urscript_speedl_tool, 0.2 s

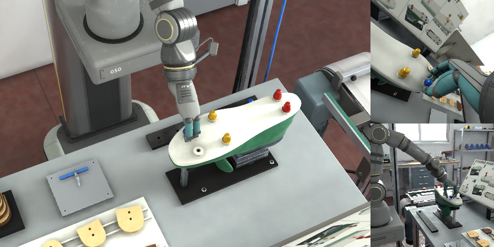R 56 1031 730, 0 100 0, 20 1 -98, 22, tips 13 22 104, 20 57 105, 5 57 106. Base. Camera 1223, 4 81 58, 100 -5 0

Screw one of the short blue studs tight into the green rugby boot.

speedl(in_tool([-0.002, 0.001, 0.002, 0.01, -0.02, -0.96]), a=5)
rq_move(184)
set_thumb([0.000, 0.000, 0.000])
set_index([0.000, 0.000, 0.000])
set_middle([0.000, 0.000, 0.000])
set_base([0.000, 0.000, 0.00])
